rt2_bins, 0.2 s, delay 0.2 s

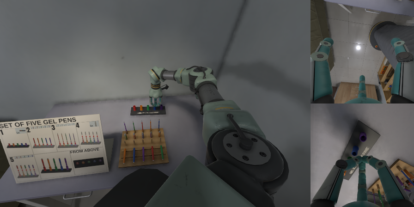R 532 -509 81, 0 0 -100, -74 67 0, 0, tips 0 -8 147, 6 3 148, -6 3 148. L 359 268 370, 0 1 -100, 0 -100 -1, 142, tips 0 82 147, 71 -41 147, -71 -41 147. Base. Head -45 42. Camera 85 -60 667, 52 -52 -67, -71 -71 0

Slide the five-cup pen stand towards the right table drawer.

0 128 128 128 128 128 128 165 128 96 134 157 145 134 99 145 134 128 128 128 128 128 128 0 128 128 128 128 128 128 128 128 128 128 128 128 128 128
